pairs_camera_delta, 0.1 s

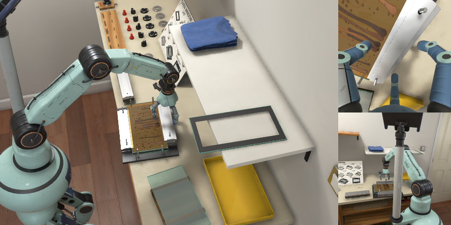R -10 9 1904, -3 69 73, 99 -9 13, 98, tips 0 -57 147, 49 28 147, -49 29 147. Base. Camera 1491, -3 -68 -73

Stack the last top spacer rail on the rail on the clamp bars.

position x=+6 y=+16 z=+7 rotation rx=+0.0 ry=+0.1 rz=-0.1 grip=+1 thumb thumb_x=+0 thumb_y=+0 thumb_z=+0 index index_x=+0 index_y=+0 index_z=+0 middle middle_x=+0 middle_y=+0 middle_z=+0 | base forward=+0 left=+0 turn_left=+0.0
